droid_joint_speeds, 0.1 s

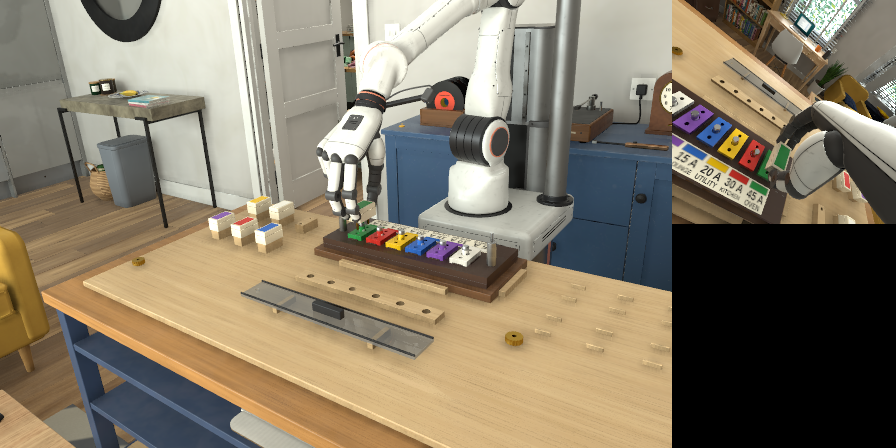R joints 12 -19 132 6 36 -32, 501 -44 954, 0 0 -100, 100 1 0, 48, tips 21 31 176, 34 101 178, 9 100 178, -14 60 80, -31 60 72. Torso joints 407. Base. Camera 1372 618 1358, -71 -60 -37, -62 78 -7

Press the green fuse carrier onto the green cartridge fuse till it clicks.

[0.03, 0.05, 0.05, 0.10, -0.10, -0.07, 0.76, 0.000, 0.000, 0.000, 0.000, 0.000, 0.000, 0.000, 0.000, 0.000, 0.000, 0.000, 0.000, 0.000, 0.000, 0.000, 0.000, 0.000, 0.000, 0.00]
